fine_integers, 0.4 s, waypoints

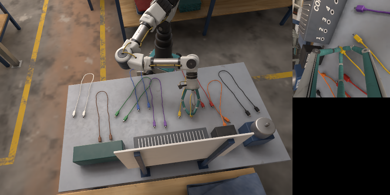R 473 -632 39, 35 -62 -71, -34 62 -71, 10, tips 0 -8 198, 12 5 199, -11 5 199. Base. Camera 505 -1121 1039, -27 40 -87, 88 47 -6
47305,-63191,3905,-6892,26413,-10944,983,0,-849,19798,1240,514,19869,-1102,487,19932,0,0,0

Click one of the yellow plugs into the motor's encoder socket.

54354,-59408,10905,-7026,26390,-11048,0,0,-10,19486,-701,-195,19169,803,-321,19127,10,-29,-4
